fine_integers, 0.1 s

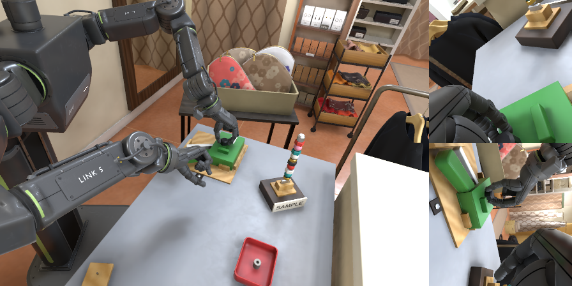R 478 -231 119, 64 -18 -75, 42 90 14, 13, tips 12 21 105, 13 58 106, 6 36 62, -8 34 55, -18 33 50. L 552 -9 57, -2 0 -100, -100 9 2, 17, tips 13 -24 104, 20 -54 105, 4 -53 105, -8 -34 51, -17 -34 46. Base. Camera 439 -676 585, 9 77 -63, 100 -6 8
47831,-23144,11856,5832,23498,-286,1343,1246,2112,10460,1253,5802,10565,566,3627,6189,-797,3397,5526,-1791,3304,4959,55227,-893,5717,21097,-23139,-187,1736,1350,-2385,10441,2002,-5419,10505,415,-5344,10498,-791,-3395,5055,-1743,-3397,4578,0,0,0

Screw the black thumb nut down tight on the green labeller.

47817,-23215,11855,5838,23490,-285,1306,1248,2090,10462,1242,5775,10563,562,3633,6227,-801,3409,5504,-1778,3293,5003,55121,-927,5756,13675,-28218,-110,255,1350,-4285,9841,1838,-4366,10138,437,-4431,10114,-791,-3395,4855,-1743,-3397,4378,-8,1,-1
